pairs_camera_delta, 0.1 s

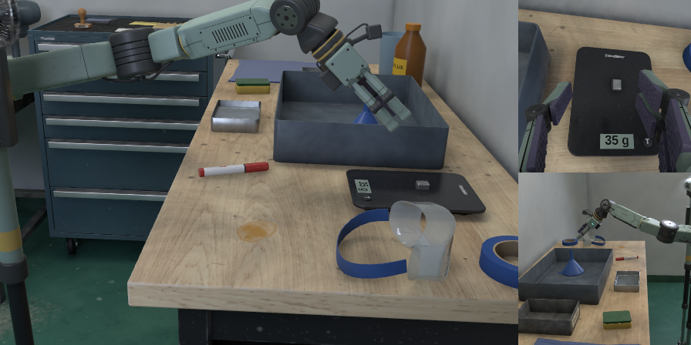R 232 -104 1084, 70 70 15, -4 24 -97, 70. Camera 439, 3 -93 -37

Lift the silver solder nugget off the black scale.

position x=+9 y=+42 z=-12 rotation rx=-0.5 ry=+0.1 rz=+0.8
